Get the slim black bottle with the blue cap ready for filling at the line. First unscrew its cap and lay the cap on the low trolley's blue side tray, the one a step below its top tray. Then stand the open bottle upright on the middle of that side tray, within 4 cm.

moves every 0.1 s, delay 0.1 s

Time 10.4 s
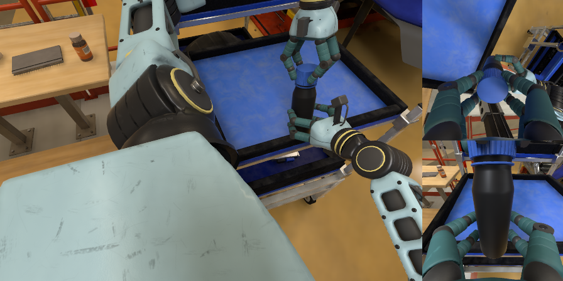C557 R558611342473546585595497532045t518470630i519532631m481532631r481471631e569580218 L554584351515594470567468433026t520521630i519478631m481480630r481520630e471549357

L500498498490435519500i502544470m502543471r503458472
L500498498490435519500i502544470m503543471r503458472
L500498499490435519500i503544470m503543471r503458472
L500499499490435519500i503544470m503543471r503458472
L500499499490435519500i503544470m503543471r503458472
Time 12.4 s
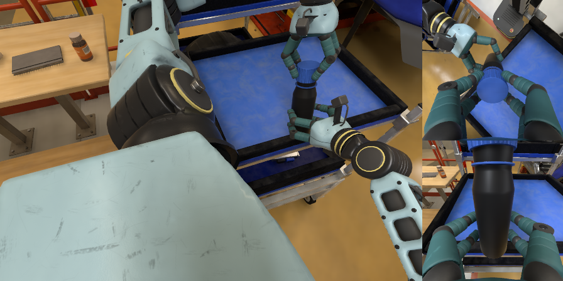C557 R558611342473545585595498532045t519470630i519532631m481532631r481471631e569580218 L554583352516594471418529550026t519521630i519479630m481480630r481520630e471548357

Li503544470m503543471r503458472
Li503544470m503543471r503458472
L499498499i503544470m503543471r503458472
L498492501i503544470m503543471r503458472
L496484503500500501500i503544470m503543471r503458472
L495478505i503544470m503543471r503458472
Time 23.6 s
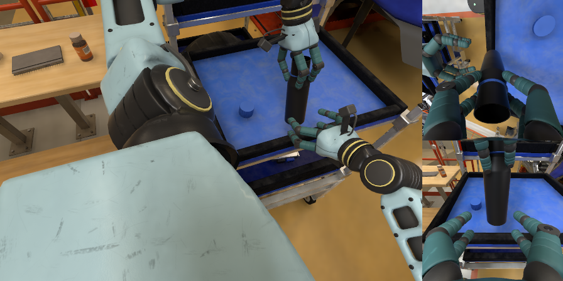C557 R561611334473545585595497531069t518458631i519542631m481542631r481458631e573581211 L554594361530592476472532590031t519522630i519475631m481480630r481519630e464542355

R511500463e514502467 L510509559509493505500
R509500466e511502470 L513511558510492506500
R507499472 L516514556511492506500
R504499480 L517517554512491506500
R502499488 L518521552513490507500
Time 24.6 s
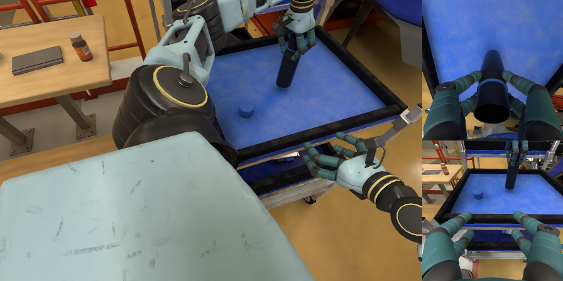C557 R566611318473545585595498532069t518458631i519542631m481542631r481458631e580583194 L564607405516599505451503587031t519522630i519475631m481480630r481519630e494561357

hold
hold
hold
L499502498
L499504498
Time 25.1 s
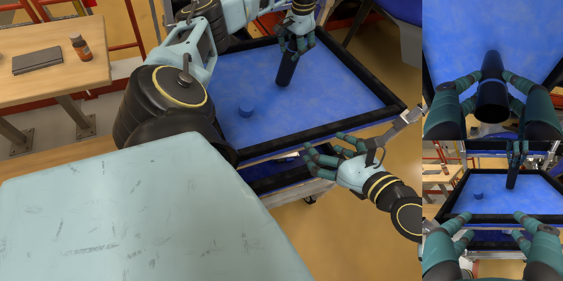C557 R566611318473545585595498532069t518458631i519542631m481542631r481458631e580583194 L565608407515599508449500586031t519522630i519475631m481480630r481519630e495562357

L499506498
L500506498501500499500
L500505498
L500503499
Li501547469m501542472r501459474
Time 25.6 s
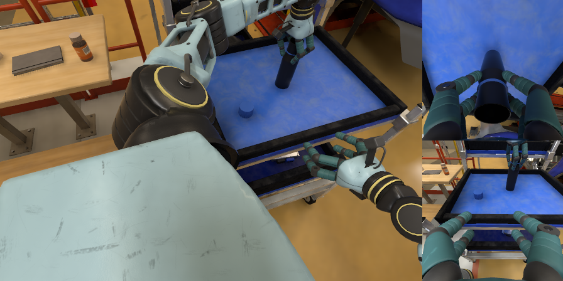C557 R566611318473545585595498532069t518458631i519542631m481542631r481458631e580583194 L565611407515598509449500586031t519522630i519475631m481480630r481519630e494562357

hold
Li501547469m501542472r501459474
Li501547469m501542472r501459473
Li501547469m501542472r501459474
Li501547470m501542472r501459474
Lt499484494i501527489m501524489r501477490
Lt500501500i500500499m500499500r500500499
Lt500502500i500498500m500498500r500502500
Lt500504500i500496500m500496500r500503500
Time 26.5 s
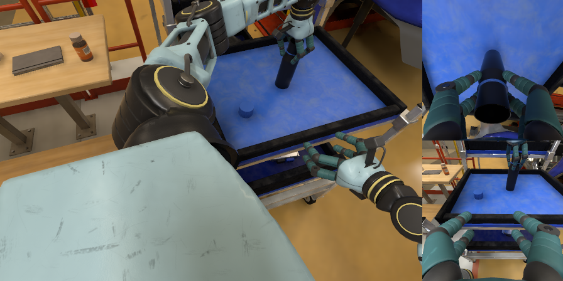C557 R566611318473545585595498532069t518458631i519542631m481542631r481458631e580583195 L565611407515598509449500586033t520524630i519474631m481479630r481521630e495563357

Lt500510500i500491500m500488500r500513500
Lt499516501i500486500m500482500r500519500
Lt499513501i500490500m500486500
Lt499505501i500495500m500493500r500508500
Li500499500r500501500
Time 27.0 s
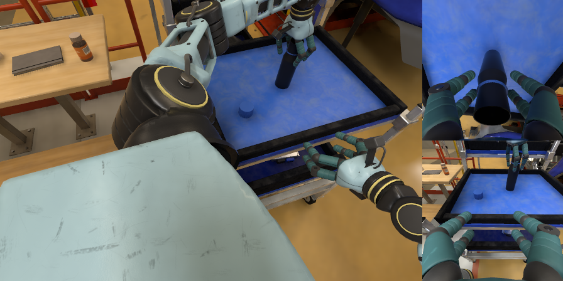C557 R566611318473545585595498532069t518458631i519542631m481542631r481458631e580583194 L565611407515598509449500586060t519539631i519462631m481464631r481537630e495563356

Lt500498500i500501500
L499494498t500499500
L499486498
L498474497
L498461497
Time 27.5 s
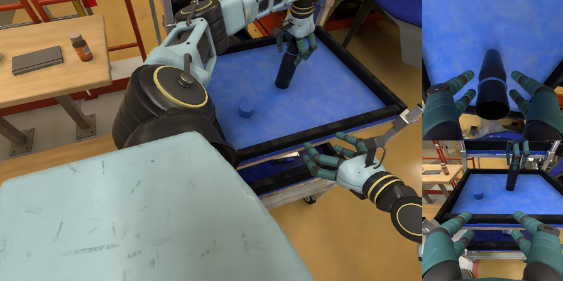C557 R566611318473545585595498532069t518458631i519542631m481542631r481458631e580583194 L565609407515598509449500586060t519538631i519462631m481462631r481538630e494562357

L496453494
L495449491
L491450486
L486453480
L483460476
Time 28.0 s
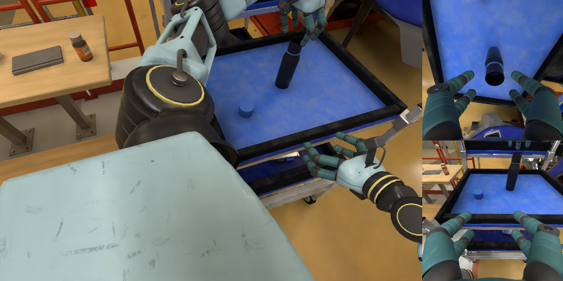C557 R566611318473545585595498532069t518458631i519542631m481542631r481458631e580583194 L563590404516598509449500586060t519538631i519462631m481462631r481538630e493557358

L483469476
L487479481
L492489488
hold
hold
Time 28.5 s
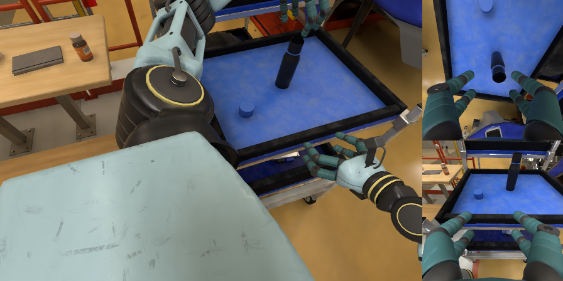C557 R566611318473545585595498532069t518458631i519542631m481542631r481458631e580583194 L559579397516598510449500586060t519538631i519462631m481462631r481538630e487554359

hold
hold
hold
hold
hold
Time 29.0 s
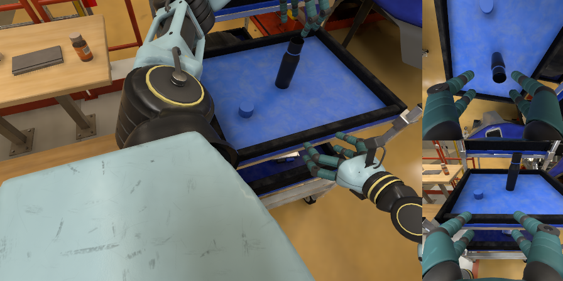C557 R566611318473545585595498532069t518458631i519542631m481542631r481458631e580583194 L558579396515598509450500586060t519538631i519462631m481462631r481538630e486554358

hold
hold
hold
hold
hold
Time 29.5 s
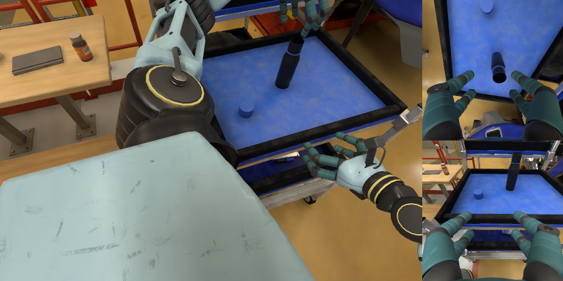C557 R566611318473545585595498532069t518458631i519542631m481542631r481458631e580583194 L558579396515598509449500586060t519538631i519462631m481462631r481538630e486554358

done
